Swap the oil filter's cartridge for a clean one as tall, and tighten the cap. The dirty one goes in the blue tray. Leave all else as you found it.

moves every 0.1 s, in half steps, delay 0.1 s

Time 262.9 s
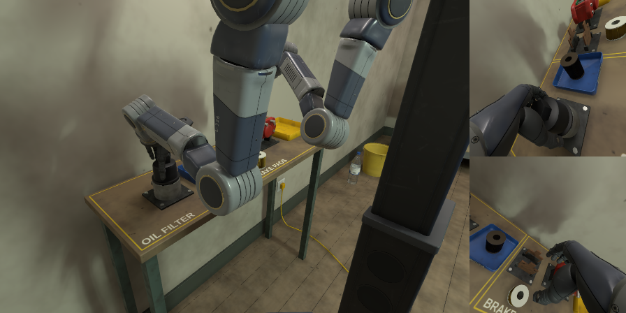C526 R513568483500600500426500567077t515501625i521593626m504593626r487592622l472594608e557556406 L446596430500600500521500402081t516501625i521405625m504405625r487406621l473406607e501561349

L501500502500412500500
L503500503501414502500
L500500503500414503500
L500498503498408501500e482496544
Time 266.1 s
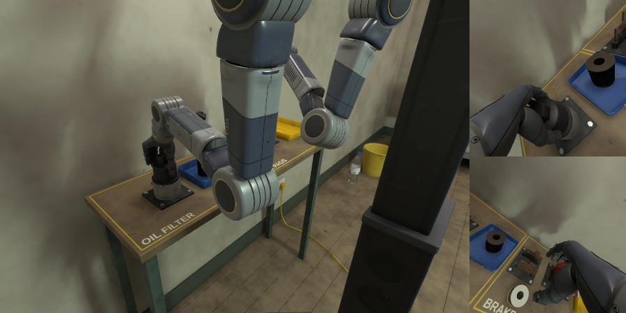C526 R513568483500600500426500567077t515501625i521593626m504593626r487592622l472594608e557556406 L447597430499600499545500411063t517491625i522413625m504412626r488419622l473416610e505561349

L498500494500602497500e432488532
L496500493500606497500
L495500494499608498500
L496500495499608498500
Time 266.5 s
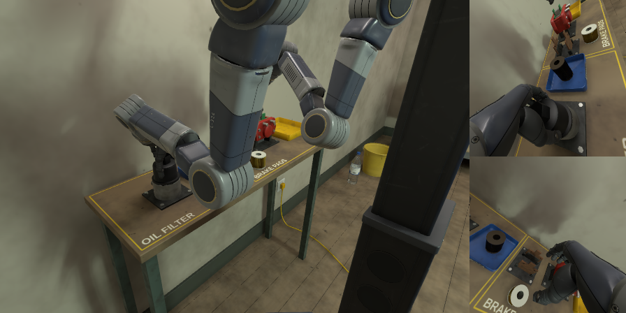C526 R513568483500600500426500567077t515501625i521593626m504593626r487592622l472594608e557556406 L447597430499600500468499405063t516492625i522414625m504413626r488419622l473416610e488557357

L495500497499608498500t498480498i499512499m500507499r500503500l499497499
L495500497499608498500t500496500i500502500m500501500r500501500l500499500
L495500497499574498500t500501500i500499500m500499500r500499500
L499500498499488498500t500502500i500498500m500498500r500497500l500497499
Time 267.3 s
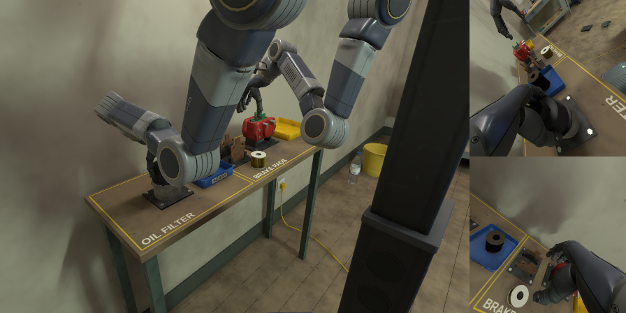C526 R513568483500600500426500567077t515501625i521593626m504593626r487592622l472594608e558556406 L446597429499600499448499415076t516499625i522407625m504407626r488412622l473411609e488557357

L504498502500392500500i499498500m500500499l499496498
L504498505501396502500t500498500i499502500m500502500l499497499
L503498503501400502500
L501498502501406502500i500502500
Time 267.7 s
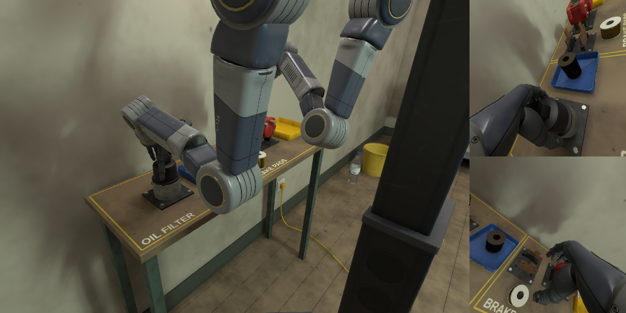C526 R513568483500600500426500567077t515501625i521593626m504593626r487592622l472594608e557556406 L447597430500600499527499404081t515501625i521404625m504405625r487406622l473407608e504561348

L501498502500410500500l500498499
L503500503500412500500
L501500504501414502500
L498498504501412502500
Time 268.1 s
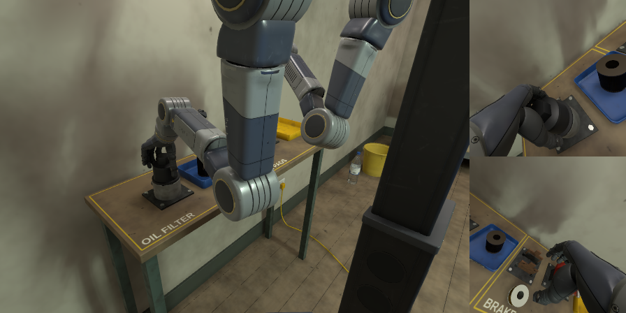C526 R513568483500600500426500567077t515501625i521593626m504593626r487592622l472594608e557556406 L447597430500600499577500436080t516501625i521406625m504406626r487406622l473406607e506561347

L498500501500402500500
L498500501500394500500e468486580
L498498501500390500500
L500498500500390500500
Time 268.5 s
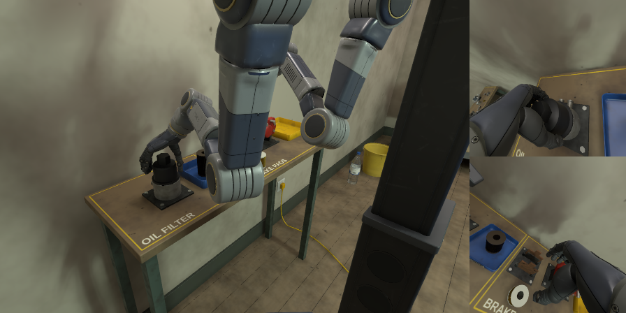C526 R513568483500600500426500567077t515501625i521593626m504593626r487592622l472594608e557556406 L446597431500600500599500515080t516501625i521406625m504406626r487406622l473407608e499559364

L499498498500390500500
L499498498499392498500t499496500i500505500m500505500r500504500l500506502
L499498496500392497500
L500498497500406500500t500496500i500505500r500504500l500506501
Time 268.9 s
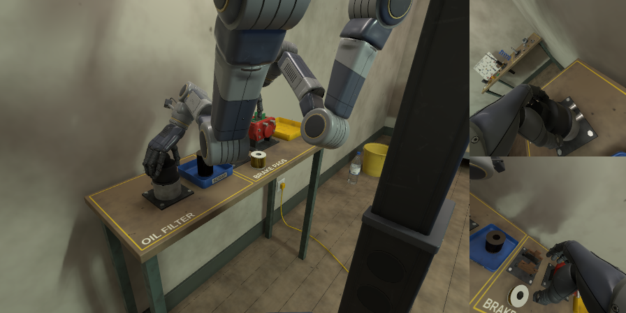C526 R513568483500600500426500567077t515501625i521593626m504593626r487592622l472594608e557556406 L445597431500600500555500584075t515499625i521408625m504408626r488407622l473411609e493548385

L503498497500448500500t500496500i500505500m500505500r500504500l499501499
L502498496500484500500t500496500i500506500m500505500r500504500l499499499
Lt500496500i500501500m500500499r500504500l499497498
L502498499t500499500i500501500m500500499r500506500l499499498
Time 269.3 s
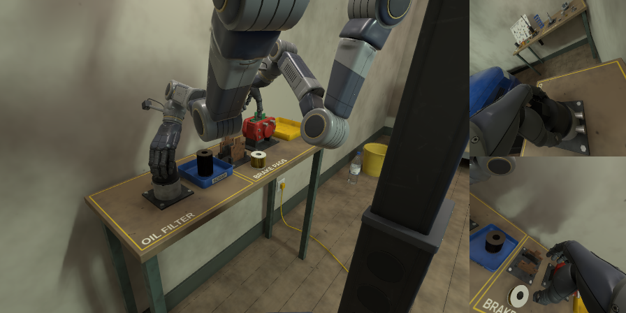C526 R513568483500600500426500567077t515501625i521593626m504593626r487592622l472594608e557556406 L445597430500600499523501597067t515495625i521413625m504412626r488412622l473417611e491544390

L502498499500514500500t501483499i499509500m500504499
L502498499500552500500t502464495i499520499m500510499
L503500500500586500500t504447485i499529496m500516498
L503500497500598500500t503448484i499530495l500499500
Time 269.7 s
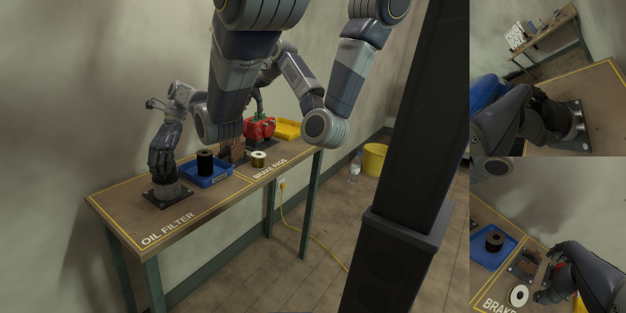C526 R513568484500600500426500567077t515501625i521593626m504593626r487592622l472594608e557556406 L445597431500600500548500588064t516492625i521414625m504412625r488417622l473416609e494550383

L502500496500600500500t503447483i499533494m501519497r500503500l500502500
L502500496500600500500r500508499
L502500496500600500500
L503500495500600500500
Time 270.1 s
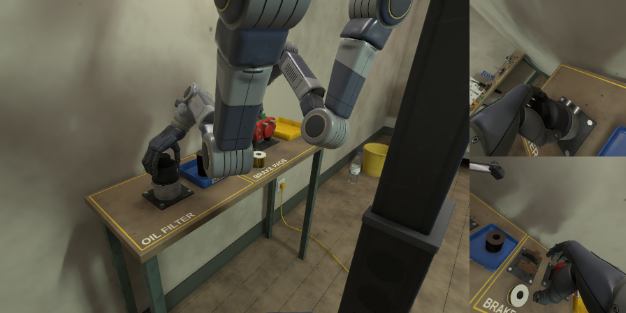C526 R513568483500600500426500567077t515501625i521593626m504593626r487592622l472594608e557556406 L446597431500600500596500529063t517491625i521414625m504413625r487419622l473418609e499559363

L502500493500598500500
L500500494500596500500
L500500494500594500500
L500500494500590500500t500448482i500533494r501507499
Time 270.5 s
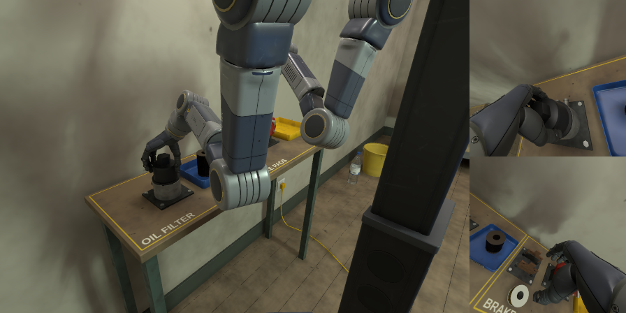C526 R513568483500600500426500567077t515501625i521593626m504593626r487592622l472594608e557556406 L447597431500600499589499455063t518491625i521413625m504413625r487420622l473418609e506561349

L500500494500588500500
L499500493502586499500
L498500494502586499500
L498500494500580500500t499448483
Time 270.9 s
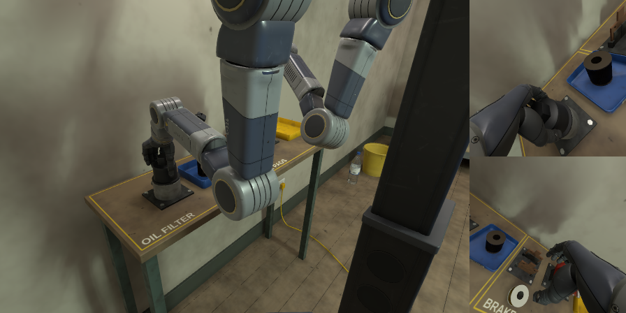C526 R513568483500600500426500567077t515501625i521593626m504593626r487592622l472594608e557556406 L447597430500600500542500409062t518491625i522413625m504413625r488419622l472418609e504561349

L499500496500566500500
L497500497500556497500
L496500495500554497500
L496500495499556498500
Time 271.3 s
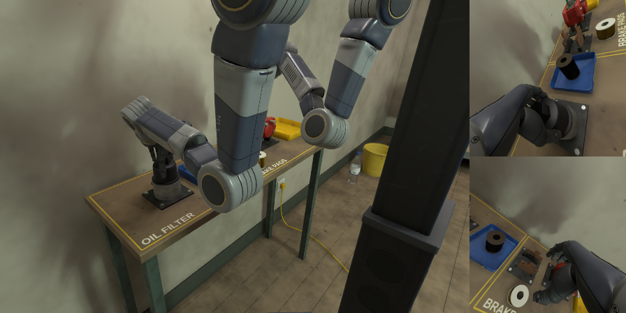C526 R513568483500600500426500567077t515501625i521593626m504593626r487592622l472594608e557556406 L447597430500600500493500400063t517491625i522414625m504413625r487419622l472418609e496560354

L497500497499556498500
L497500497500556500500t498448483
L499500496500556500500
L499500496499556498500t494448482r501504500
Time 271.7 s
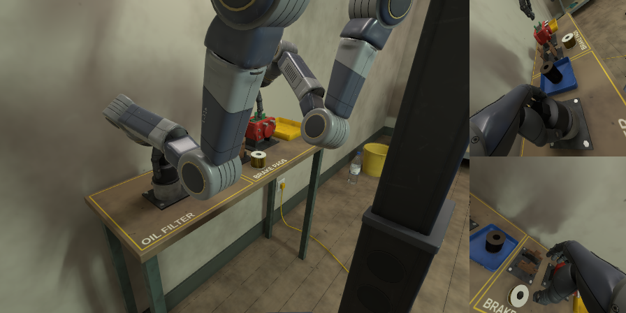C526 R513568483500600500426500567077t515501625i521593626m504593626r487592622l472594608e557556406 L446597430499600501453500412062t523490625i520413625m503414625r487422621l472418609e487557359

L500500494499560498500t488448482i501534494r501497500
L503498497501480502500t483449482i501535493r501496501
hold
Lt483449482m503518497r501507499
